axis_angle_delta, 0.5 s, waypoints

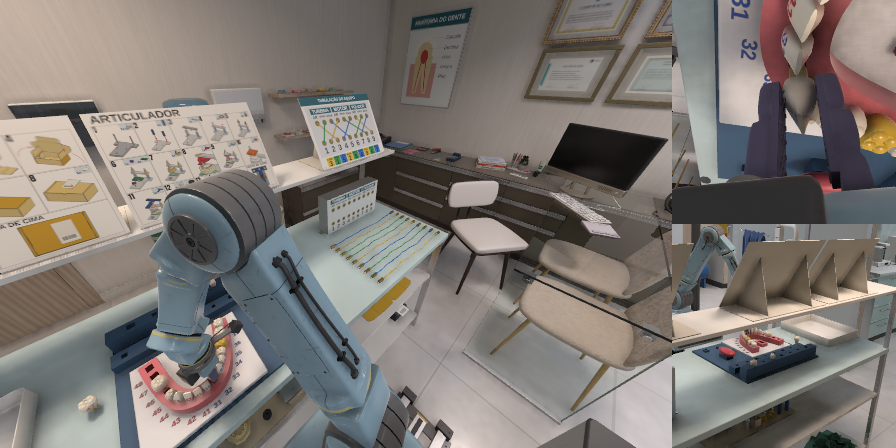R 390 175 90, 0 -1 -100, 91 42 -1, 17. Base. Camera 5 124 696, 61 -57 -56, -68 -73 0

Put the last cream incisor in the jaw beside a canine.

position: 0.0 0.0 -1.4; gripper: 0.0
base: 0.0 0.1 0.0
